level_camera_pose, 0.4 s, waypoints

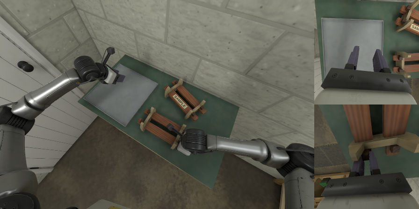R 125 619 79, -8 100 5, 51 0 86, 17. L -199 485 400, 38 80 47, 75 3 -66, 38. Base. Head 15 64. Camera 702, 0 90 44, 100 0 0
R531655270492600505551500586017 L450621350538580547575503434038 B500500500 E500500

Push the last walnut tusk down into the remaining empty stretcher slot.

R531659270492600505551500586000 E499500
